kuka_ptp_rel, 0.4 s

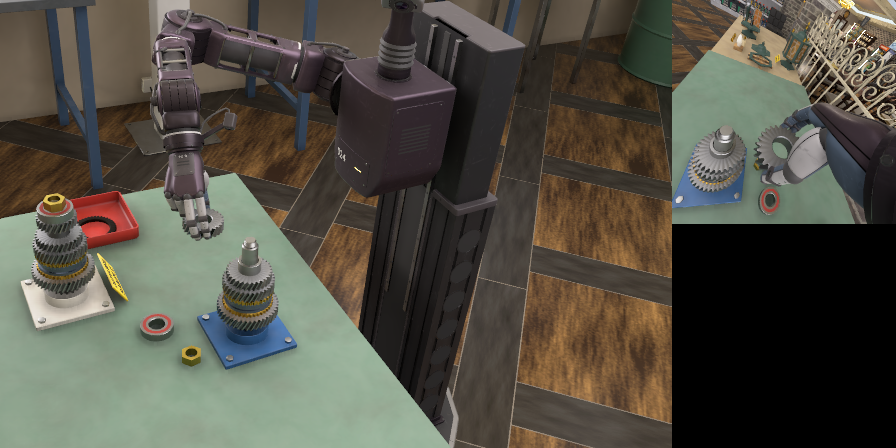R joints 105 26 -96 100 107 -48 14, 459 85 251, -18 13 -98, 47 88 3, 59, tips 13 4 105, 20 75 106, 5 76 105, -9 35 48, -18 35 43. Torso joints 596. Base. Camera 847 1045 992, -46 -68 -58, -86 50 10

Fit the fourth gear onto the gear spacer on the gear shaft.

PTP_REL {A1 0.93, A2 -3.33, A3 -0.47, A4 8.42, A5 -3.19, A6 3.34, A7 6.08}
GRIP(44.8)
